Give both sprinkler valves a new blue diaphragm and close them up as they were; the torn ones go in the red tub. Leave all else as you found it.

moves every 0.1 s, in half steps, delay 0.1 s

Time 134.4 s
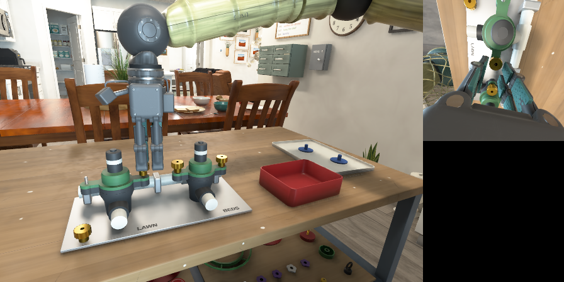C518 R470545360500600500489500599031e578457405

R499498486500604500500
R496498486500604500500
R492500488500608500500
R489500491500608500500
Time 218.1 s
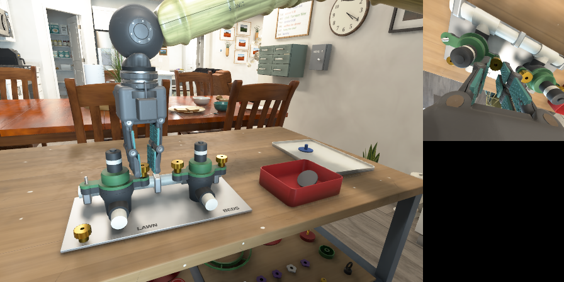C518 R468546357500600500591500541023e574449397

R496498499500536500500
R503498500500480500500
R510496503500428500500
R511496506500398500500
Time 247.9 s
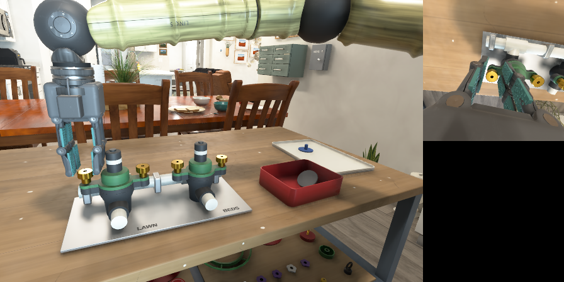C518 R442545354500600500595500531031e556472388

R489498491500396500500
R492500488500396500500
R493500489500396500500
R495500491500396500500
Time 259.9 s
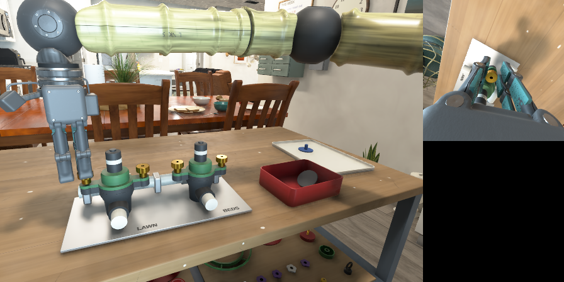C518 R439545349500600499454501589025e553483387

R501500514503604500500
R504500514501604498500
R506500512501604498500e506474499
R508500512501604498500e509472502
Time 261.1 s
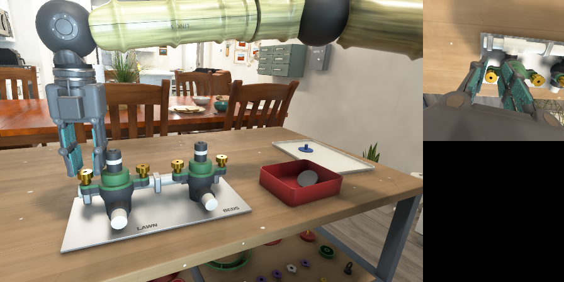C518 R442545354500600500597500525031e556475389

R489498491500396500500
R492500491500396500500
R495500491500396500500
R497500487500396500500
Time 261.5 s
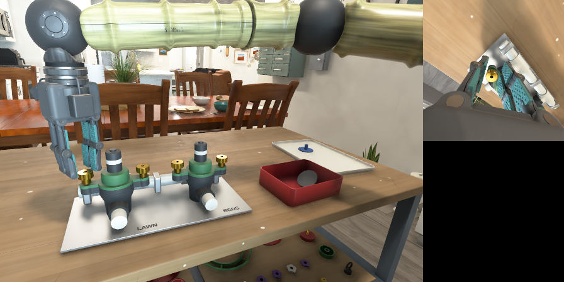C518 R439545352500600500553500585031e554479387

R499500486499396502500
R500500484499396502500
R503498487500396500500
R507500488500394500500
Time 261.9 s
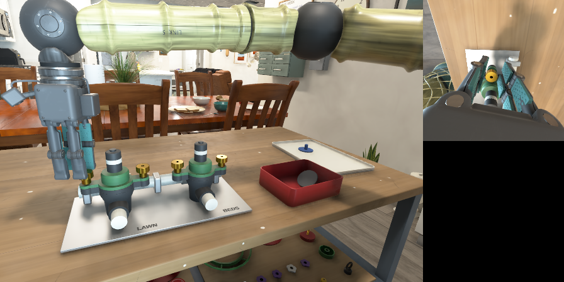C518 R439545350500600500478500598031e553481387

R509500489500392500500
R510500490500390500500
R511498493500392500500
R514500496500394500500
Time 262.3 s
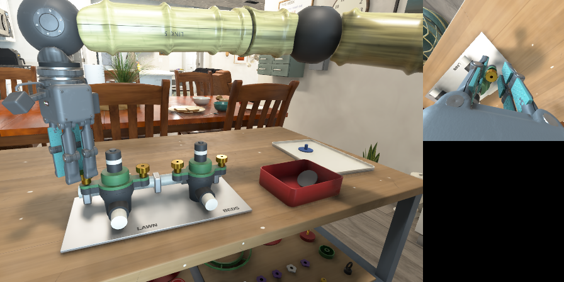C518 R441545347500600500415500552031e554483388

R513500500500396500500
R513502503500396500500
R513502503500396500488
R510502503500422500500e507514511
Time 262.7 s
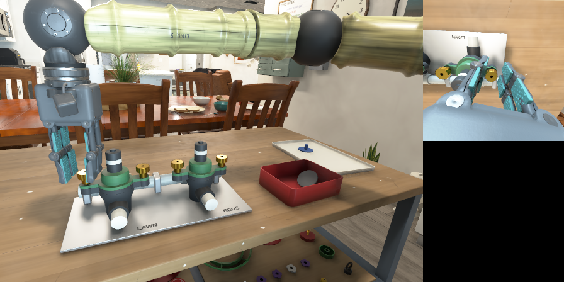C518 R443545347500600500403500477031e555485390

R504500501498460499500
R498500499498514499500
R494502495500566500500
R488502496500596500500
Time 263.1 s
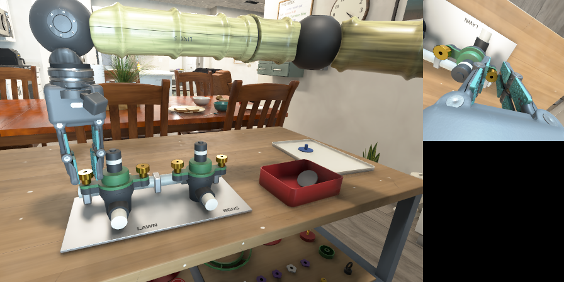C518 R444545347500600499414500449025e556486391

R487502497500604500500
R487502500500604500500
R487502503500606500500
R488502506500608500500
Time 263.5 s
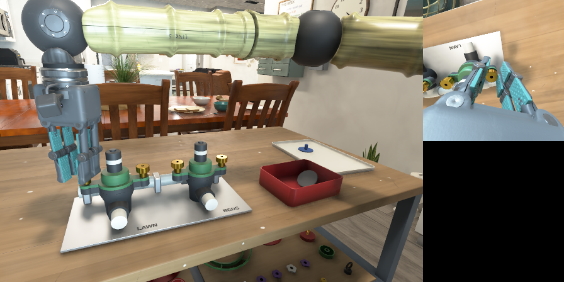C518 R442545347500600500402500520025e554484389

R489502507500608500500
R490502510500608500500
R493502512500606500500
R496502512500606500500e498496499
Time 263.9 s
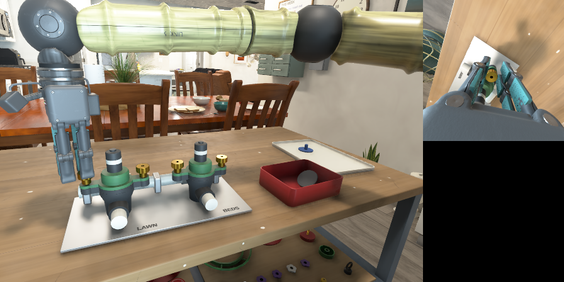C518 R440545348500600500447500585025e553482387

R497502513500604500500e502496501
R500502513500602500500e500486500
R503502513500604500500e504474501
R506502512501604498500
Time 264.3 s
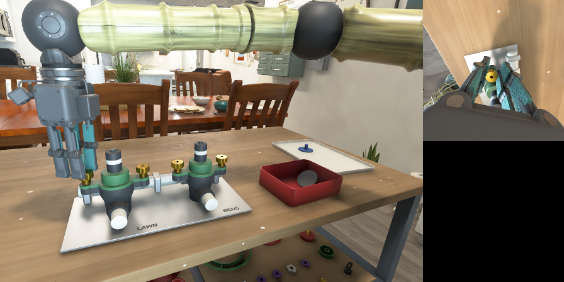C518 R439545351500600500522501598025e554480387

R507502511501604498500
R511502509503604500500
R512502507503604500500
R509502505501584498510
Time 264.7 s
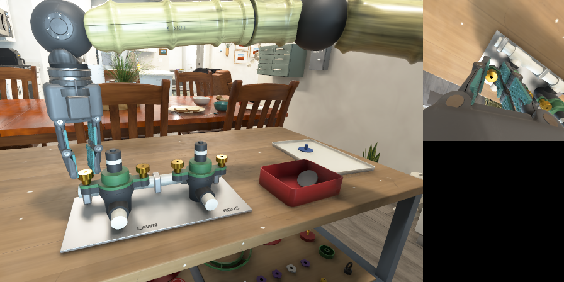C518 R441546353499600500584501554025e555475388

R506502502501548498506
R500500500501498498500e499512502
R495496496500444500500e496524502
R488496496500408500500
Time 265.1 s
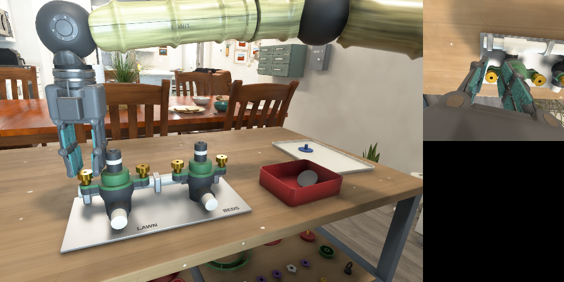C518 R442546354500600500598500521031e556474389

R488498493500396500500
R490498490500396500500
R493498489500396500500
R496500489500396500500
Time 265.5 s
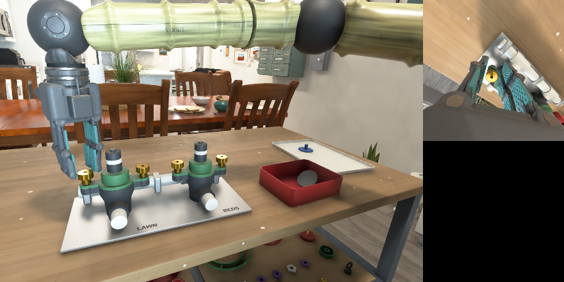C518 R440545352500600500560500580031e554478387

R497500487500396500500
R499500486500396500500
R501498486499396502500
R506500487499394502500
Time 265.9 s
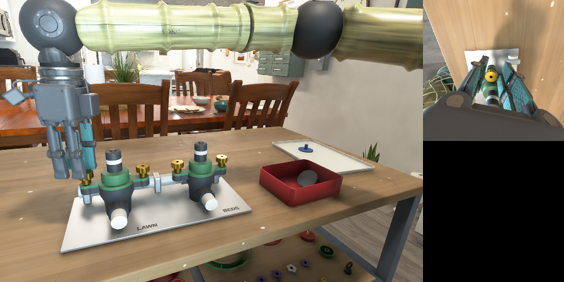C518 R439545350500600500486500599031e553481386

R509500489500392500500
R510500490500392500500
R512500492500392500500
R512500494500394500500
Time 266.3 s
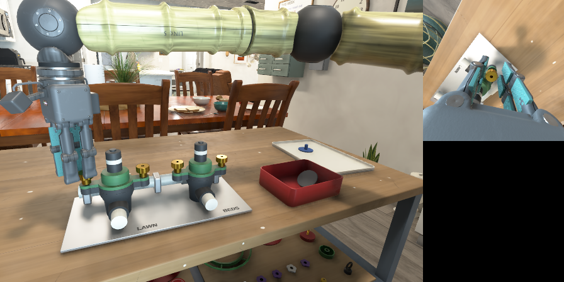C518 R440545347500600500419500559031e554483387

R513500497500394500500
R513500500500396500500
R513502503500396500500
R512502504500408500488
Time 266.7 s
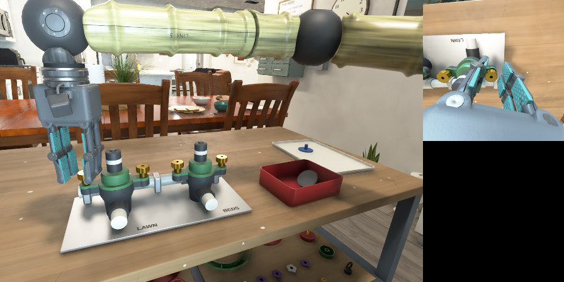C518 R443545347500600500401500484031e555484390

R506502502498444499500
R503500500498478499500e499512502
hold
hold
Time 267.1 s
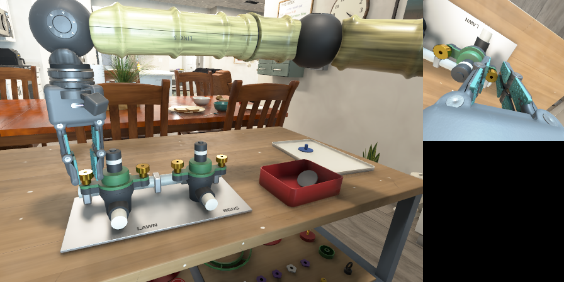C518 R445546347501600500418500443024e556486391

hold
hold
hold
R494500498502544501500
R491500495502586501500
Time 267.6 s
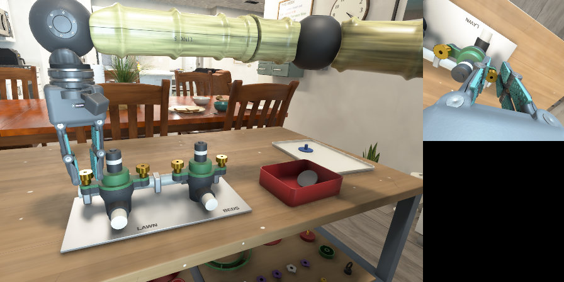C518 R445546347501600500418500443023e556486391

R487500497500602500500
R487500500500604500500
R487500503500604500500
R488500506502606501500
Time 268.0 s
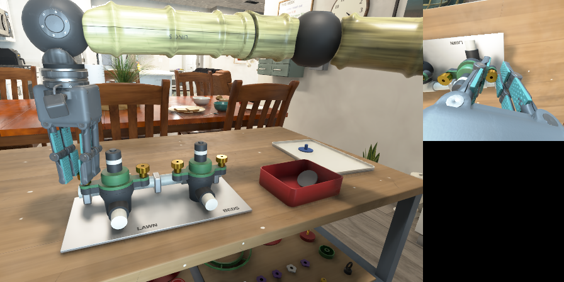C518 R442546347500600500400500509023e554485389

R489500507502608501500
R490500510500608500500
R491500511500608500500
R496500512501608498500
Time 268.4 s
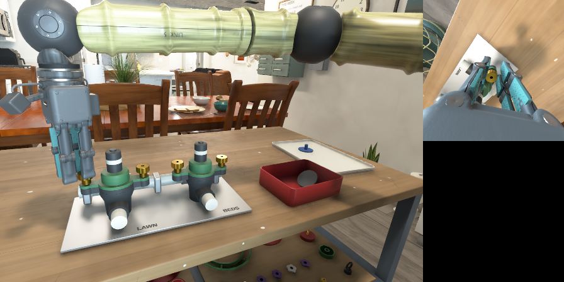C518 R440546348500600499437500577023e553483387

R497500513501604498500
R500500513501604498500
R503500513503604500500
R506500512503602500500e504478501
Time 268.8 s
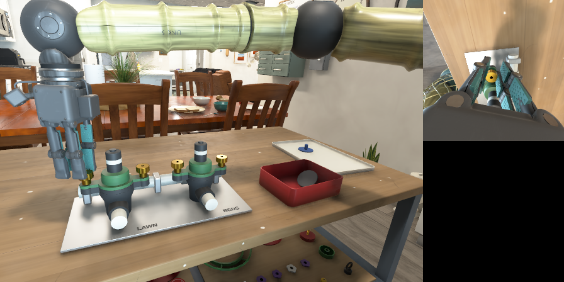C518 R439546351500600499511501599023e553480387

R507500511501602498500e509474502
R510500510501604498500
R512500507501604498500
R513500506501600498510
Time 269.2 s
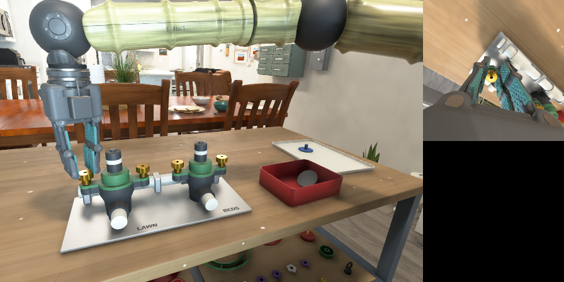C518 R440546353500600499577501563023e555476388

R510500503501572498508
R504500501501532498500
R497500497501476498500e494524501
R491498495500426500500
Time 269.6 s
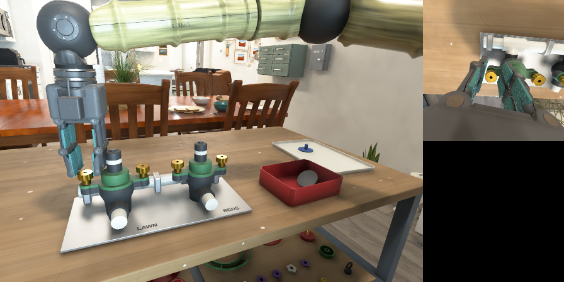C518 R442546354500600500599500517031e556472388

R488498493500400500500
R489496491500396500500
R490498490500396500500
R495500491500396500500
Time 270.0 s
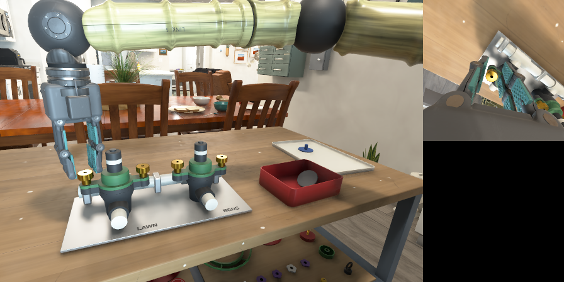C518 R440545353500600500568500573031e554478387

R497500487500396500500
R499500486499396502500
R500500484499396502500
R503500487500396500500
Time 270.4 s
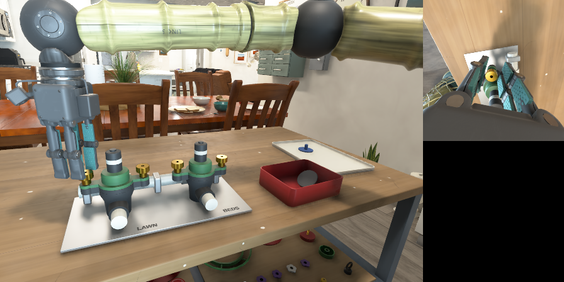C518 R439545350500600500498500600031e553481387

R507500488500394500500
R509500489500392500500
R509500492500390500500
R511498493500392500500
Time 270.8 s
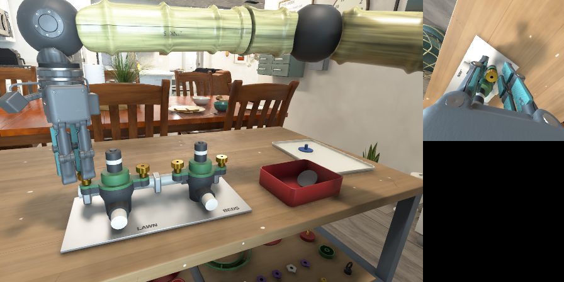C518 R440545348500600500427500568031e553482387

R514498496500394500500
R514498499500396500500
R513502503500396500500
R513504503500396500488
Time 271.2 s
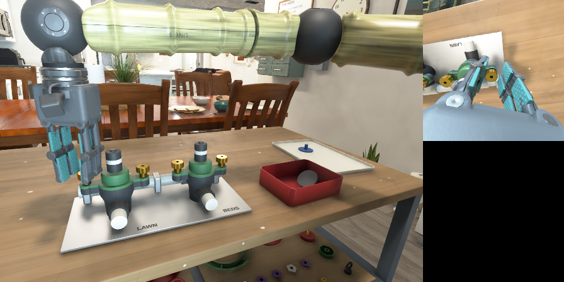C518 R443545347500600500400500496031e555484389

R510502503498422499500
R504500501498460499489
R498500499500514500500e500508500
R493500497500566500500
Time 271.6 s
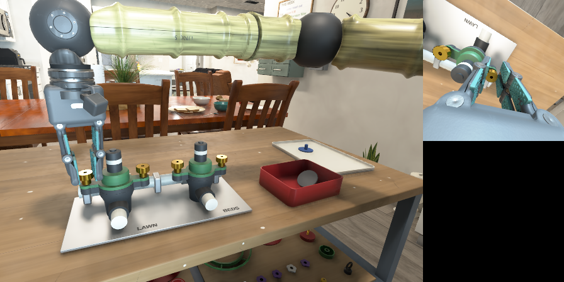C518 R445546347500600500417500444023e556485391

R488500496500596500500
R487500497500606500504
R487500500500598500500
R493500499500560500500
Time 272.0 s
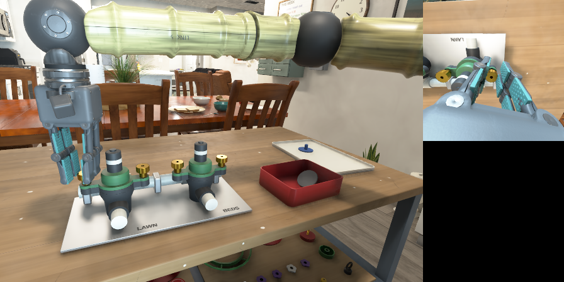C518 R443546347500600500400500501023e555485389

hold
hold
R500500500
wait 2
R497500500500516500500
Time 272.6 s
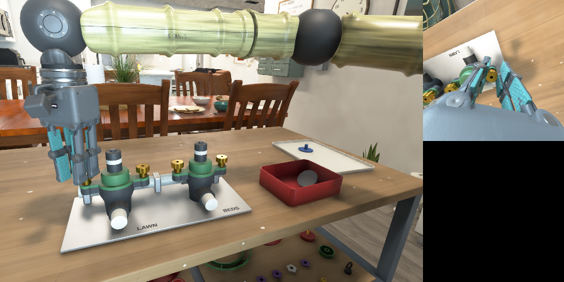C518 R442546347500600500404500528023e554484389

R497500500500532500500
R496500502500538500500
R496500502500538500500
R496500502500538500500
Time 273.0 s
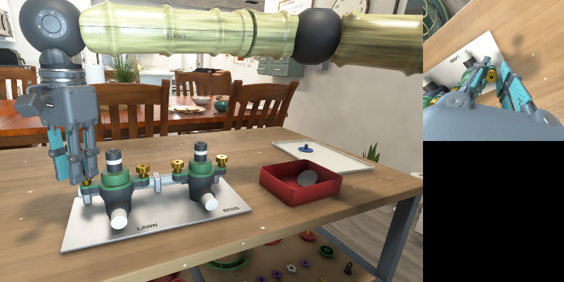C518 R441546347500600500411500545023e554484388

R496500502500538500500
R496500502500538500500
R496500502500538500500
R497500503500538500500
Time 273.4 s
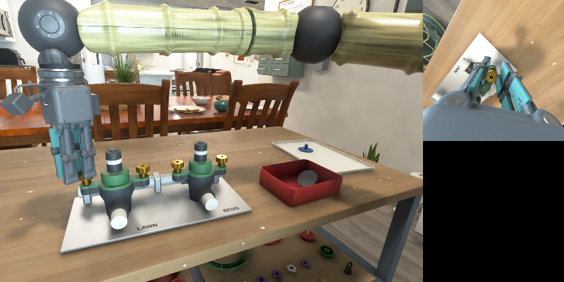C518 R440546348500600500427500568023e553483387

R497500503500536500500
R497500503500536500500
R497500503500538500500
R497500503500538500500
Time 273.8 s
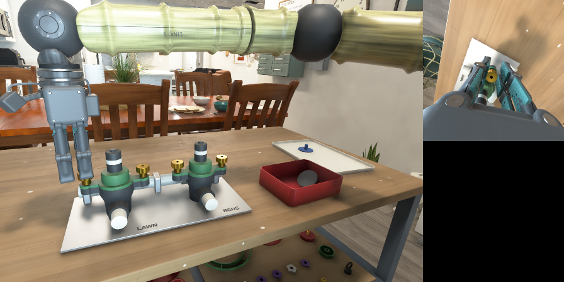C518 R439546348500600500449500586023e553482387

R497500503500538500500
R499500504500538500500
R499500504500538500500
R499500504500536500500
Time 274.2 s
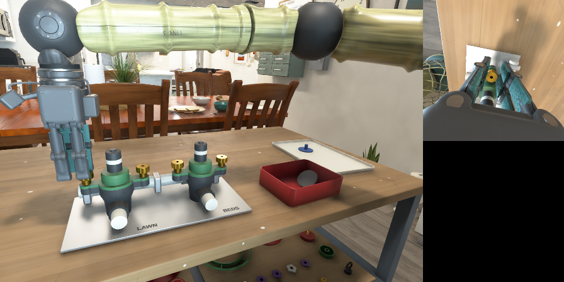C518 R439546349499600500475500597023e553481387

R499500504500536500500
R499500504500538500500
R499500504500538500500
R501500506500538500500
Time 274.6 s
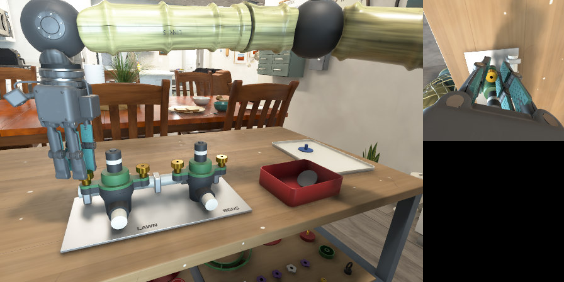C518 R439546350499600500503500600023e553480387

R501500506500536500500
R500500503500528500500
R500500503500518500500
R500500500500492500500
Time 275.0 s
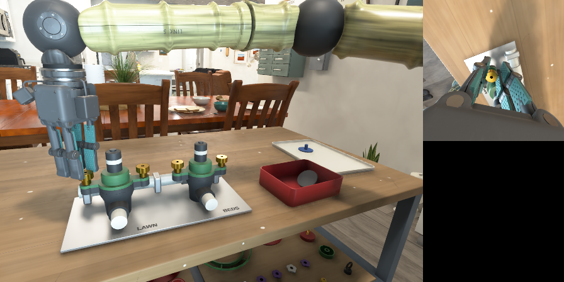C518 R439546351500600500528500596023e554479387

hold
hold
hold
hold
R502500501500510500500
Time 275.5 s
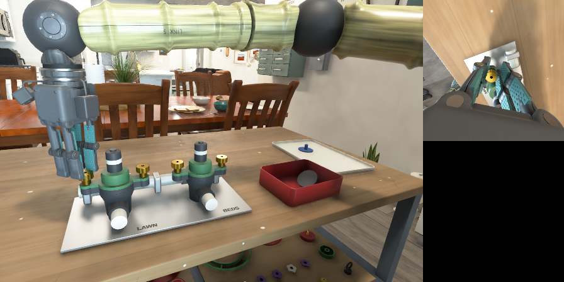C518 R439546351500600500525500597023e554479387

R502500501500520500500
R502500501501516498500
hold
hold
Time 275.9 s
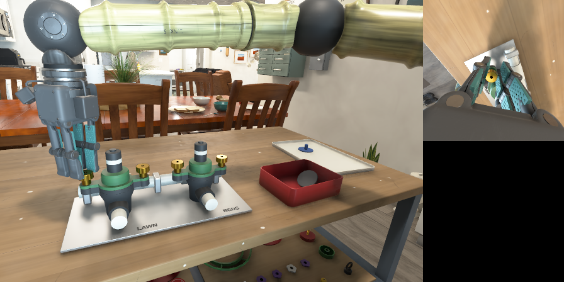C518 R439546352500600500533500594023e554479387

R500500500500502500510
R500500500500502500508
hold
hold
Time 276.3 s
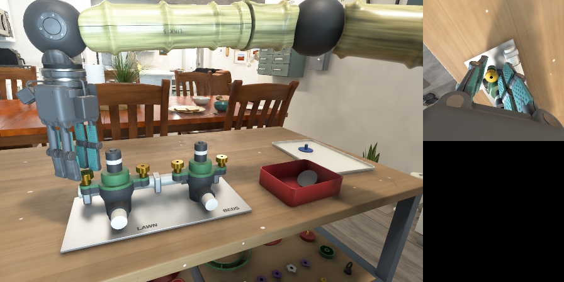C518 R439546352500600500534500594032e554479387

R500488500
R500470500
R506446502500504500500
R516428505500512500500
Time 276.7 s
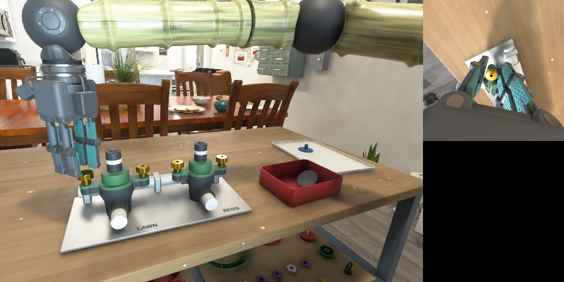C518 R439543352500600500534500594031e554477387

R535430518500524500500
R559454529500542500500
R578482537500554500500
R588504540498560499500
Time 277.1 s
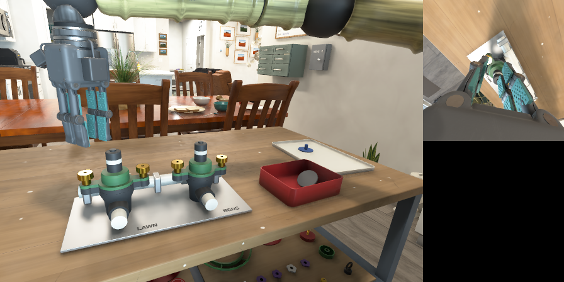C518 R446530355500600500551500586031e561468392

R591512540498564499500
R592516539498564499500
R591516537500562497500
R589516536500560497500e573488549
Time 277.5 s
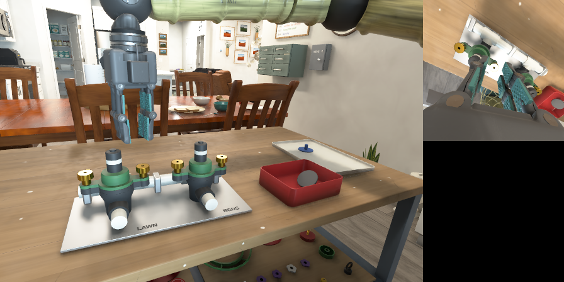C518 R466532363499600500584501555031e577463406

R576520530498552499500
R555524521498538499500
R531528512500522497500
R512534504501510498500
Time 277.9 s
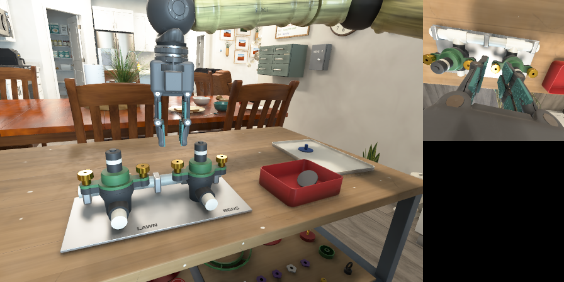C518 R482535370499600500598501520031e591461415

R500528500
R498512499
R500502500
hold
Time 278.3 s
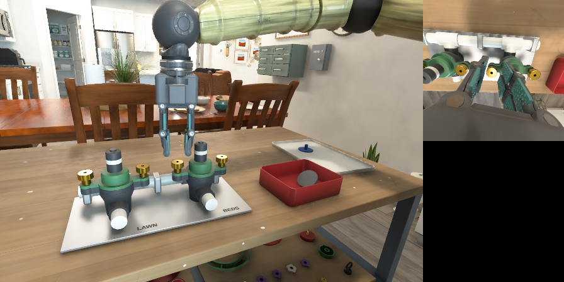C518 R483541370500600500599500516031e592463416

hold
hold
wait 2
R500512500
R500522500
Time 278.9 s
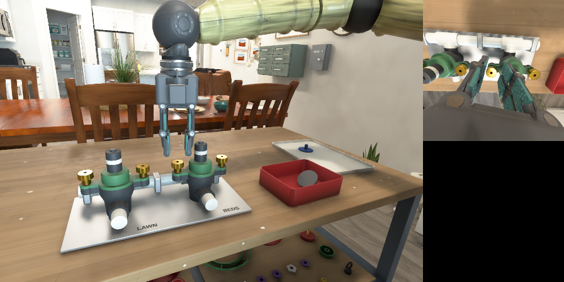C518 R483541370500600500599500516031e592463416

R500526500
R500518500
R500510497
hold
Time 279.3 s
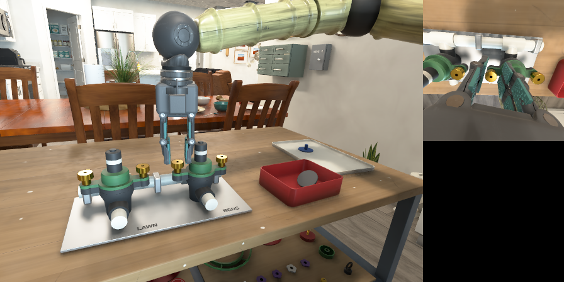C518 R483545371500600500599500516031e591465416

hold
R500498500500500500485
hold
R500500500
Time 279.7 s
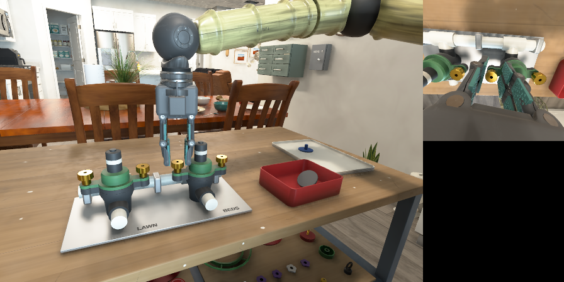C518 R483546370500600500599500516031e591465416

hold
hold
hold
R496500499500456500500
R491500495500412500500
